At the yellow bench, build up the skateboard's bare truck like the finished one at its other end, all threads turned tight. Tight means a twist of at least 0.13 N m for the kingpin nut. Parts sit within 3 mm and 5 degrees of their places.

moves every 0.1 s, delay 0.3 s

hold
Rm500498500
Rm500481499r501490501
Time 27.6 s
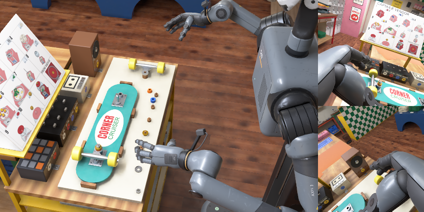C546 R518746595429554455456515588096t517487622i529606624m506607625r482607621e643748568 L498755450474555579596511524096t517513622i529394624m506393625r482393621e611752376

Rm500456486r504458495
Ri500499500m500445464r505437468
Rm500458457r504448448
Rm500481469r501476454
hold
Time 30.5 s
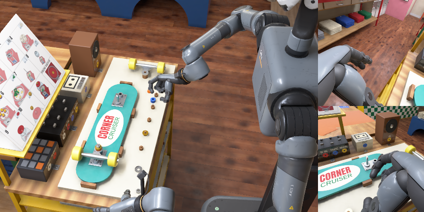C546 R498783528459584465441505580024t517519608i526574609m506544575r487540567e583729597 L463788413466569563580486559096t517513622i529394623m506393625r482393621e587757380

R486524453506495493500e452513461
R486525453506495493500e459515457
R487524454506496494500e460509455
R487525453506496494500e458499451
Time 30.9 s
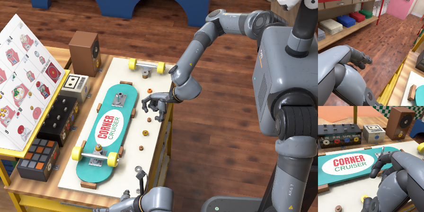C546 R493794509469591471436503577024t517519608i526574609m506544575r487540567e558732584 L463788413466570563580486559096t517513622i529394623m506393625r482393621e587757380

R487524455506495494500e460491448
R487526456506495493500e464487444 L500500500
R488528460506495493500e471487443
R489529466506496493500e479489444
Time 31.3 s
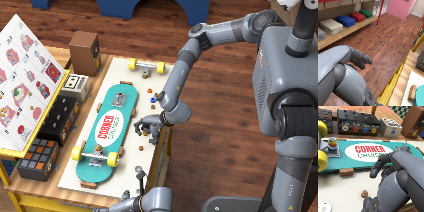C546 R487805490480595478432502573024t517519608i526574609m506544575r487540567e541732563 L463788413466570563580486559096t517513622i529394623m506393625r482393621e587757380

R492528478505496494500e488493455
R495524489504497496500e495497469
R498515497503498498500e498498482
R500506500
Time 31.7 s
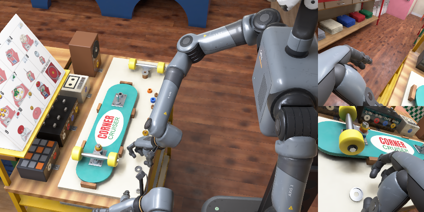C546 R483816476489598485428503569024t517519608i526574609m506544575r487540567e532729544 L463788413466570563580486559096t517513622i529394623m506393625r482393621e587757380

R500501501
hold
hold
R499501500
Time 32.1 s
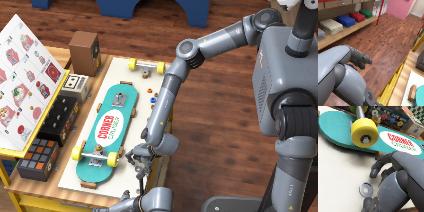C546 R482821474493599488426502567024t517519608i526574609m506544575r487540567e531728534 L463788413466570563580486559096t517513622i529394623m506393625r482393621e587757380

R498503501499501500500
R499505500
R499506500
R500505500
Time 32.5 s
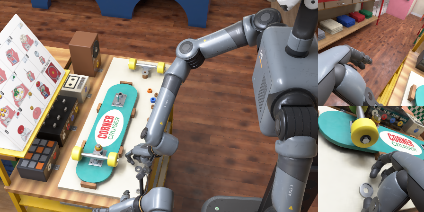C546 R482822474492599488427503568024t517519608i526574609m506544575r487540567e531728535 L463788413466570563580486559096t517513622i529394623m506393625r482393621e587757380

R500503500
R500502500
R500502500
R501502500
